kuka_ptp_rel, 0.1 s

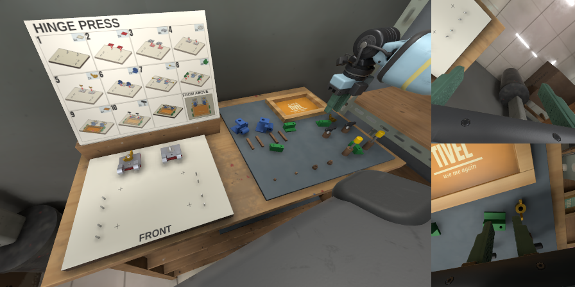R joints 122 80 -88 77 -90 95 8, 459 -622 71, 0 1 -100, -19 -98 -1, 28. L joints 154 63 -93 116 -63 107 -99, 399 308 242, -1 0 -100, -42 91 0, 110. Torso joints 370. Base. Head -25 48. Camera 199 -33 420, 61 -28 -74, -42 -91 0

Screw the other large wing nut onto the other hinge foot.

R: PTP_REL {A1 -0.18, A2 0.09, A3 0.07, A4 -0.87, A5 -0.49, A6 -0.29, A7 0.06}
L: PTP_REL {A1 0.00, A2 0.06, A3 0.00, A4 0.01, A5 -0.01, A6 0.01, A7 -0.04}
